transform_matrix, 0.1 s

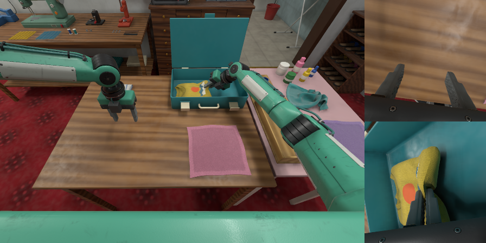R 831 -138 64, 36 59 -72, 1 -77 -64, 4. L 515 220 169, -1 1 -100, 0 -100 -1, 66. Base. Head 0 52. Camera 132 0 635, 62 0 -79, 0 -100 0
right matrix: 0.932 0.010 0.363 0.831 -0.223 -0.772 0.595 -0.138 0.286 -0.635 -0.718 0.064; gripper: 0.004
left matrix: 1.000 -0.004 -0.009 0.515 -0.004 -1.000 0.009 0.220 -0.009 -0.009 -1.000 0.169; gripper: 0.066
base: 0.000 0.000 0.000
head: 0.001 0.901

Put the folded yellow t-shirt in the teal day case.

right matrix: 0.932 0.009 0.363 0.831 -0.224 -0.772 0.595 -0.139 0.286 -0.635 -0.717 0.056; gripper: 0.001
left matrix: 1.000 -0.004 -0.009 0.515 -0.004 -1.000 0.007 0.220 -0.009 -0.007 -1.000 0.169
